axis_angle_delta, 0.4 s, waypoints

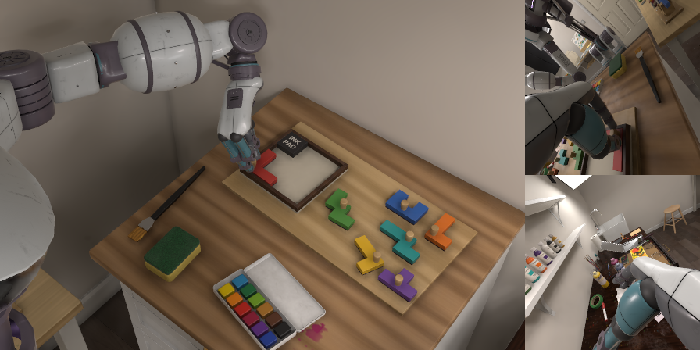R 503 -559 282, 85 -11 -52, -23 -96 -17, 119, tips 21 -14 152, 30 130 154, 6 130 155. L 698 255 51, 9 -32 -94, 91 40 -5, 5, tips 22 -39 153, 25 -73 155, 9 -56 78. Base. Camera -23 -399 1082, 51 44 -74, 65 -76 -1

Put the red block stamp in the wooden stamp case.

right position: -0.1 0.0 0.1
left position: 0.0 0.0 0.0; rotation: 0.56 0.37 -0.75 0.7; gripper: 1.6; thumb: 0.0 0.9 0.0; index: -0.1 -0.8 0.0; middle: 0.0 0.1 1.0
base: 0.0 0.0 0.0
